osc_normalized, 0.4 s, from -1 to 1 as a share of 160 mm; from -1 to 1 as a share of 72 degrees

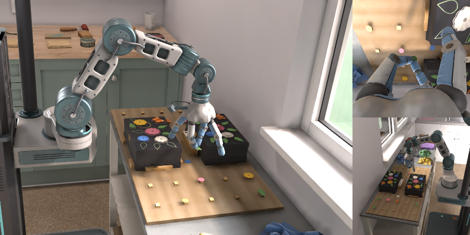R 495 -194 147, 1 -1 -100, 72 69 0, 0, tips 0 -8 157, 98 0 156, 0 11 158, -97 0 156. Base. Camera 45 -1431 837, 26 87 -42, 96 -26 7

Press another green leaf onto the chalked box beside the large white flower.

[-0.294, 0.413, -0.028, 0.000, -0.001, -0.017, 1.00, 0.000, 0.000, 0.000, 0.000, 0.000, 0.000, 0.000, 0.000, 0.000, 0.000, 0.000, 0.000, 0.000, 0.000, 0.000]
